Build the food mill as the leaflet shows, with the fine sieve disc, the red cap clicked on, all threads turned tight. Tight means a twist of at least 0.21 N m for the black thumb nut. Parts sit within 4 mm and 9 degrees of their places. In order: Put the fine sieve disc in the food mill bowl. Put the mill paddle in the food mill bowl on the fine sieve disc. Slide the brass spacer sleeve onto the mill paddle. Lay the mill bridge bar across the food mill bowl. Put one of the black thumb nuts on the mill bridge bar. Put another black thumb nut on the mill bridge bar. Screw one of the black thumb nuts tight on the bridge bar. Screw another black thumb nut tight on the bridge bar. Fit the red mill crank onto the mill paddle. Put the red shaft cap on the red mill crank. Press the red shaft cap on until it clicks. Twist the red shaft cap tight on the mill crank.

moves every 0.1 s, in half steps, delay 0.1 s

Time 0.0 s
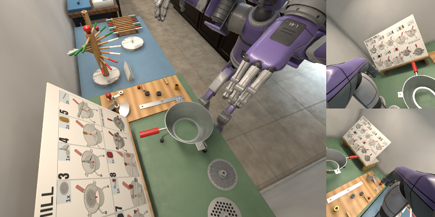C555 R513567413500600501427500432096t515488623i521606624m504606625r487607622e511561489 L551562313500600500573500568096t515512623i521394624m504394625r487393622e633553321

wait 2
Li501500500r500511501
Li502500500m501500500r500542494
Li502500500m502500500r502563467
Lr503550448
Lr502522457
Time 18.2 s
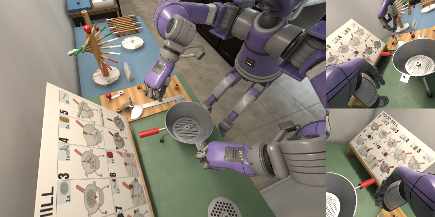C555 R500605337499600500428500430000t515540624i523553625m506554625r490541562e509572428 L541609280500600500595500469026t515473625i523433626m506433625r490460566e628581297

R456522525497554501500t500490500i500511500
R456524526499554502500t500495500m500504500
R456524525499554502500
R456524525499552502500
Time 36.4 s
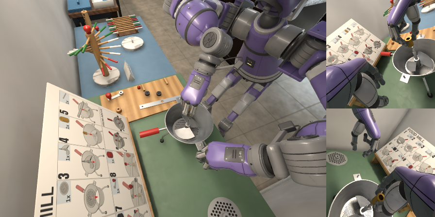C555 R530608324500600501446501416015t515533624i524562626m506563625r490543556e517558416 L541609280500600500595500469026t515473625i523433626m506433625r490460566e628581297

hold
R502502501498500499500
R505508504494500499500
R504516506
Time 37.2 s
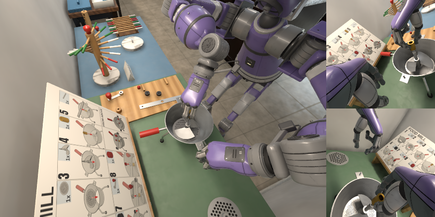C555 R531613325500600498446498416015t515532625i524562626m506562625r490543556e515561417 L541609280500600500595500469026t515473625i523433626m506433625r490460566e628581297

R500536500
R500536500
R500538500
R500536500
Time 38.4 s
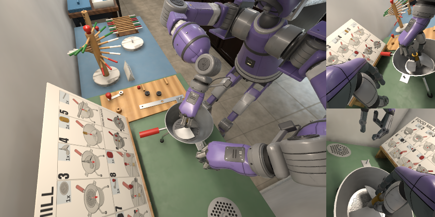C555 R531629325500600498446498416014t515533624i524562626m506562625r490543556e514569416 L541609280500600500595500469026t515473625i523433626m506433625r490460566e628581297

Rt499499500i500501500m500501500
R500498500t500498500i500502500m500502500
R500480500t500498500i500502500m500502499
R500456500t500497500i500503500m500503500
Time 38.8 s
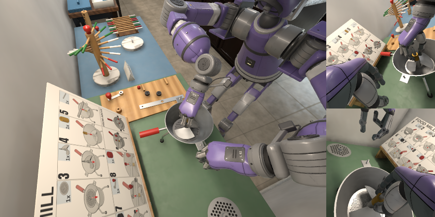C555 R531628325501600498446498416018t515531625i524563626m506564625r490543556e514569416 L541609280500600500595500469026t515473625i523433626m506433625r490460566e628581297

R500440500t500496500i500503500m500503500r500499502
R500438500m500501500r500499505
R500448500r500497506e508466506
R500460500r500498506e507474505
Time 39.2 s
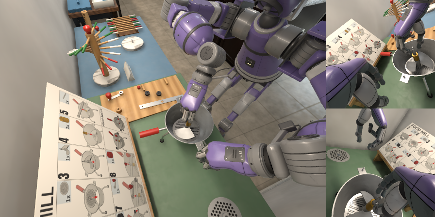C555 R531617325500600498446498416025t514527625i524567626m506567625r490542558e515563417 L541609280500600500595500469026t515473625i523433626m506433625r490460566e628581297

R500478500r500499505
hold
hold
hold
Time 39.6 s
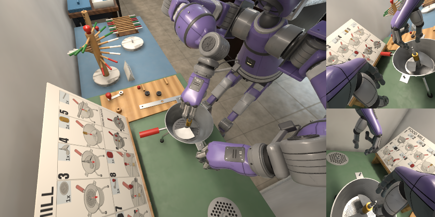C555 R531612325501600498446498416025t514526625i524567626m506567625r490540566e516560418 L541609280500600500595500469026t515473625i523433626m506433625r490460566e628581297

Ri500502500
Rt500491501i498512502m499492494
Rt500477502i497525502m499481478
Rt500468499i494531499m499480463
Rt501471497i495525496m499489462
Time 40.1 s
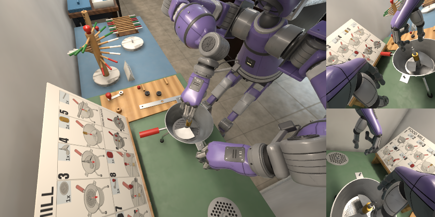C555 R531612325501600498446498416043t514511627i522586628m506552609r490540566e516560418 L541609280500600500595500469026t515473625i523433626m506433625r490460566e628581297

Rm501495474
Rm501498491
Ri497503499m501499495
hold
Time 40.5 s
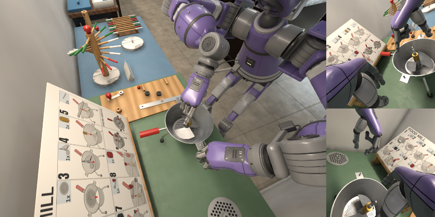C555 R531612325501600498446498416070t515488623i517603625m506543578r490540566e516560418 L541609280500600500595500469026t515473625i523433626m506433625r490460566e628581297

hold
Rm500500499
hold
Rt500505502i500494502
R491504511500518500500t500512502i500489502
R477510527500540500500t500515501i500485500
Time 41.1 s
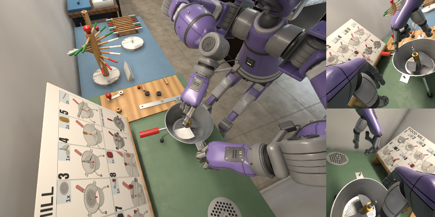C555 R531612325501600498446498416070t515489623i515604624m506544574r490540566e516560418 L541609280500600500595500469026t515473625i523433626m506433625r490460566e628581297

R470512535500554500500i500489496
R469512537501558498500i500490490
R471514537501556498500i501489483
R469514537500556500500t500500497i501489487
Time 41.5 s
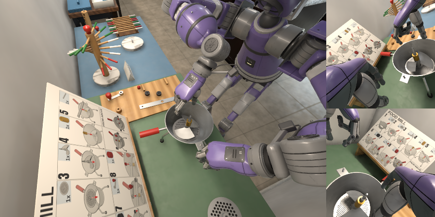C555 R525614332501600497419499441045t515505626i515586621m506544574r490540566e516559418 L541609280500600500595500469026t515473625i523433626m506433625r490460566e628581297

R469514537502556501500t500504493i501491493
R469514537503556499500t500510485i500497498
R469516537501558498500t500510484i500497499e507496490
R469514537500558500500t500510489i500499500e505502489
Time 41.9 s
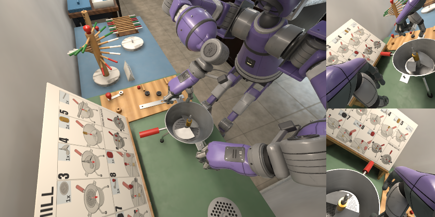C555 R518617340500600498402500479033t516510618i516574608m506544574r490540566e516559417 L541609280500600500595500469026t515473625i523433626m506433625r490460566e628581297

R469512537502556501500t499499502i500498500e502508490
R468514538503556499500t500501502i501496499m500500498r500500499e501506492
R469516537503556499500t501502498i500500501m499500500r500500501e507496490
R469514537501556498500t501502495i500501500m500500501r500500501e508490491
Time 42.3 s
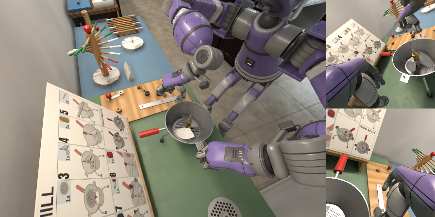C555 R511620349500600498403500523027t515516611i517571607m506544574r490540566e517559415 L541609280500600500595500469026t515473625i523433626m506433625r490460566e628581297

R469514537500556500500m500500501e510486491
R469512537502556501500t500503499i500501500e508492492
R469512537503556499500t500503500i500498500m500500499r500500499
R468514538501556498500t500499500i500501500m500500499
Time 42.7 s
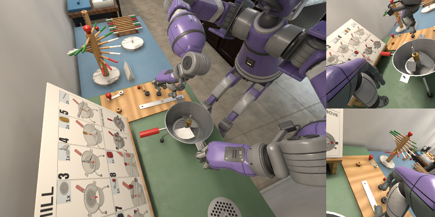C555 R505623357499600499421500562024t516519606i517572607m506544574r490540566e519557414 L541609280500600500595500469026t515473625i523433626m506433625r490460566e628581297

R471518537500556500500t500499500i500499500m501500500e496510498
R472518534502556501500t500501500i500501500m500500501e502504495
R476532529502546501500r500500501e497518492
R481558522501532498500
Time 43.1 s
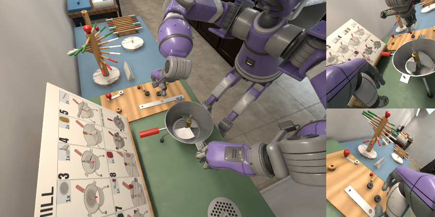C555 R498627365500600500455500589023t516520606i517572607m507544574r490540566e518560413 L541609280500600500595500469026t515473625i523433626m506433625r490460566e628581297

R487580514501516498500
R493592506500506500500
R500584500
R501566498
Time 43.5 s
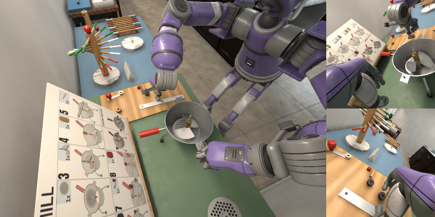C555 R495643368500600500469500595022t516521606i517572608m506544575r490540566e516569412 L541609280500600500595500469026t515473625i523433626m506433625r490460566e628581297

R501538498
hold
hold
R500516500
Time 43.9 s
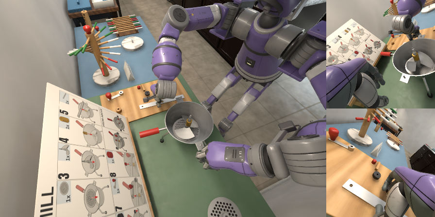C555 R495652368500600500469500595022t516521606i517572608m506544575r490540566e515575410 L541609280500600500595500469026t515473625i523433626m506433625r490460566e628581297

R500534500
R500536500
R497528501
R499516502
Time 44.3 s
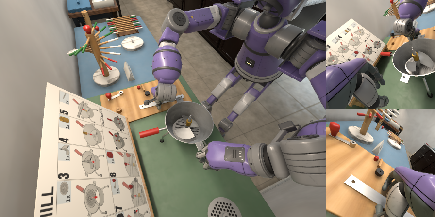C555 R495658368500600500469500595022t516521606i517572608m506544575r490540566e515578409 L541609280500600500595500469026t515473625i523433626m506433625r490460566e628581297

R500504500
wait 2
Rt501505500i500496501
hold
Ri500496501
